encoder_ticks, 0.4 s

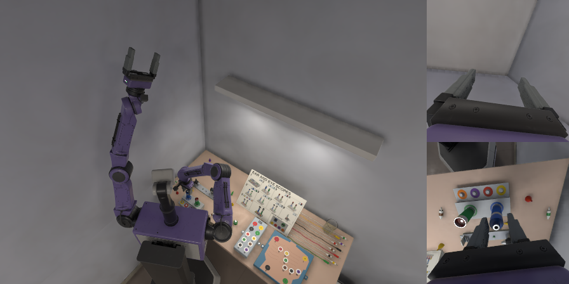R joints 123 -5 46 96 -35 -56 111, 427 43 117, 0 0 -100, 41 91 0, 41. L joints 164 5 78 25 65 2 -17, 340 89 1161, 36 -32 87, 69 -54 -48, 94. Torso joints 744. Base. Camera -432 -293 1577, 67 12 -73, 16 -99 -1
3446,1989,2576,3136,1644,1407,3308,41,3919,2102,2931,2334,2782,2071,1853,94,744,0,0,2048

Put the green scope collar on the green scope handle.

3472,2005,2590,3148,1665,1384,3302,41,3919,2102,2932,2335,2780,2072,1853,94,744,0,0,2048
